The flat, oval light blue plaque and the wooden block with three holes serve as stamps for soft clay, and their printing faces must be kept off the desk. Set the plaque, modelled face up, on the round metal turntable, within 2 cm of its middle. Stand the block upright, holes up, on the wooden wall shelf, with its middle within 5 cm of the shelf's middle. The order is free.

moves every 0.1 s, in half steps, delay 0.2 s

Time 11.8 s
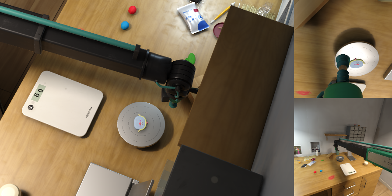C566 R544836394500600500512500401040e520785400

R571508527500466500500
R567516526501470499500
R561522522501476499500
R545524516500486500500
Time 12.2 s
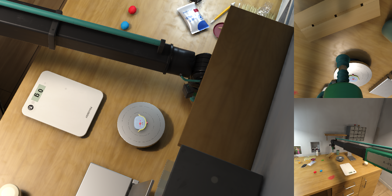C566 R558837399500600500535500406040e532786403

R528520510500494500500
R513512505
hold
hold
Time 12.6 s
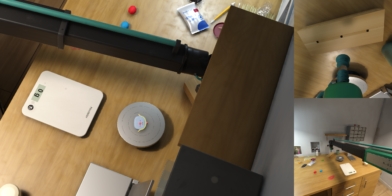C566 R567842402500600500544500410040e542790406

hold
R499508499
R499520499500500500460
R500538500
R500550500
